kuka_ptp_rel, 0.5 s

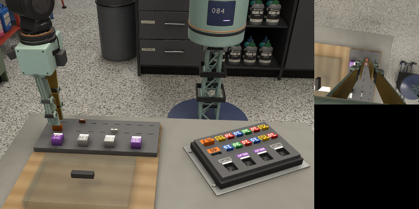R joints 32 72 51 0 57 -122, 921 -550 80, 0 1 -100, -100 1 0, 20. Torso joints 285. Base. Camera 1729 -198 659, -84 -5 -55, -6 100 0

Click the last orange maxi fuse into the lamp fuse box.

PTP_REL {A1 0.03, A2 0.40, A3 -0.23, A4 -0.01, A5 -0.16, A6 -0.02}
